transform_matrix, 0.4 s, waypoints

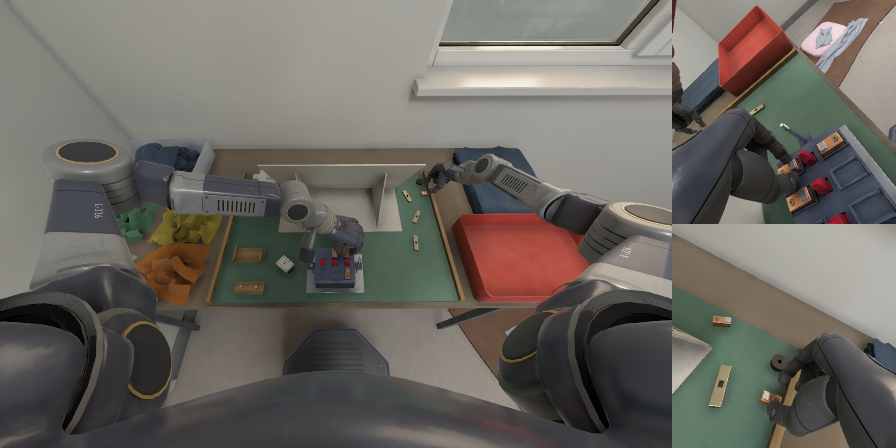R 642 -338 852, -1 26 -97, 100 2 0, 12, tips 15 28 124, 15 66 125, 6 43 74, -10 40 66, -22 39 59. L 363 -32 902, -1 0 -100, 1 100 0, 2, tips 15 -34 125, 16 -58 126, 7 -45 64, -10 -42 58, -22 -41 52. Base. Head 0 58. Camera 103 -1 1471, 53 0 -85, 0 -100 0
right matrix: -0.018 1.000 -0.005 0.642 0.965 0.019 0.260 -0.338 0.260 0.000 -0.965 0.852; gripper: 0.012; thumb: 0.015 0.028 0.124; index: 0.015 0.066 0.125; middle: 0.006 0.043 0.074; ring: -0.010 0.040 0.066; little: -0.022 0.039 0.059
left matrix: -1.000 0.013 -0.006 0.363 0.013 1.000 -0.004 -0.032 0.006 -0.004 -1.000 0.902; gripper: 0.002; thumb: 0.015 -0.034 0.125; index: 0.016 -0.058 0.126; middle: 0.007 -0.045 0.064; ring: -0.010 -0.042 0.058; little: -0.022 -0.041 0.052
base: 0.000 0.000 0.000
head: -0.002 1.014

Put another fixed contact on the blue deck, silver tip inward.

right matrix: -0.017 1.000 -0.007 0.641 0.985 0.018 0.172 -0.337 0.172 -0.004 -0.985 0.830; little: -0.021 0.039 0.059
left matrix: -1.000 0.014 -0.006 0.363 0.014 1.000 -0.003 -0.032 0.006 -0.003 -1.000 0.902; gripper: 0.007; thumb: 0.015 -0.031 0.125; index: 0.016 -0.062 0.127; ring: -0.010 -0.041 0.058; little: -0.021 -0.041 0.052
